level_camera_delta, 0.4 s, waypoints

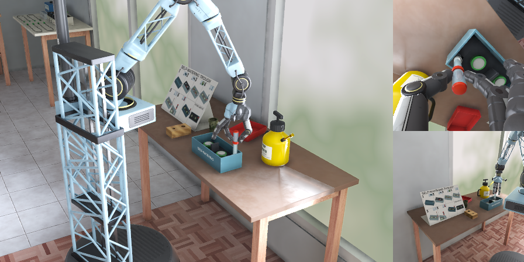R 179 923 1980, -4 100 5, -92 -6 38, 17, tips 0 -21 175, 30 96 176, 0 19 177, -30 102 174. Base. Camera 1855, 0 41 91, 100 0 0

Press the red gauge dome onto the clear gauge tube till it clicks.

R500504500500500500485t500521491i500500500m500466483r500506496 B500500500
